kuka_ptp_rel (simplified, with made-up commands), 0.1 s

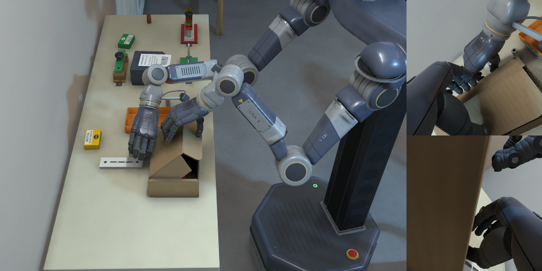R joints -11 57 4 42 42 -69 -80, 677 27 61, 31 19 -93, 18 95 25, 24, tips 15 27 125, 21 66 125, 4 67 125, -13 67 122, -28 69 109. L joints 7 49 -30 95 17 -97 17, 564 70 160, 5 -2 -100, -97 25 -5, 66, tips 15 -6 124, 21 -87 125, 4 -87 125, -12 -88 122, -28 -89 109. Torso joints 527. Base. Camera 765 1081 1140, -18 -70 -69, -97 25 0

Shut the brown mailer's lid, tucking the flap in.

R: GRIP(23.6)
L: PTP_REL {A1 0.23, A2 -1.04, A3 -0.26, A4 0.02, A5 -0.65, A6 1.74, A7 -0.18}
L: GRIP(65.5)
